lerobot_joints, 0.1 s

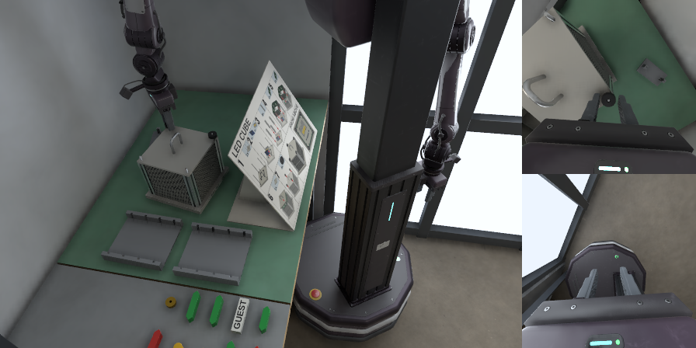R joints -2 15 -127 26 11 -15 -146, -40 -259 591, 0 0 -100, -100 0 0, 40. L joints -46 128 -32 108 -5 7 -142, 267 510 989, 0 0 -100, 99 12 0, 33. Torso joints 940. Base. Camera -733 555 1724, 66 -21 -72, -38 -92 -8
{"right_j1.pos": -2.2, "right_j2.pos": 15.1, "right_j3.pos": -127.4, "right_j4.pos": 26.1, "right_j5.pos": 11.2, "right_j6.pos": -15.1, "right_j7.pos": -146.2, "right_grip.pos": 36, "left_j1.pos": -45.8, "left_j2.pos": 128.3, "left_j3.pos": -31.7, "left_j4.pos": 108.5, "left_j5.pos": -5.1, "left_j6.pos": 7.1, "left_j7.pos": -141.9, "left_grip.pos": 30, "t1.pos": 939.9, "forward.pos": 0.0, "left.pos": 0.0, "turn_left.pos": 0.0}

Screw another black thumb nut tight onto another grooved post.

{"right_j1.pos": -2.2, "right_j2.pos": 15.1, "right_j3.pos": -127.4, "right_j4.pos": 26.1, "right_j5.pos": 11.2, "right_j6.pos": -15.1, "right_j7.pos": -146.2, "right_grip.pos": 37, "left_j1.pos": -40.7, "left_j2.pos": 123.0, "left_j3.pos": -31.2, "left_j4.pos": 108.2, "left_j5.pos": -11.9, "left_j6.pos": 6.7, "left_j7.pos": -120.7, "left_grip.pos": 30, "t1.pos": 939.9, "forward.pos": -0.1, "left.pos": 0.0, "turn_left.pos": 0.0}
